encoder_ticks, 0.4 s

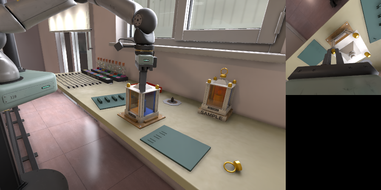R joints -54 57 -64 95 55 65 131, 577 127 890, 0 0 -100, -40 91 0, 14. Torso joints 498. Base. Camera 715 -400 1052, -23 91 -33, 96 26 5
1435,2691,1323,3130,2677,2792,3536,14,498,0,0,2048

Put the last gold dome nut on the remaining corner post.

1436,2692,1324,3130,2677,2790,3537,24,498,0,0,2048
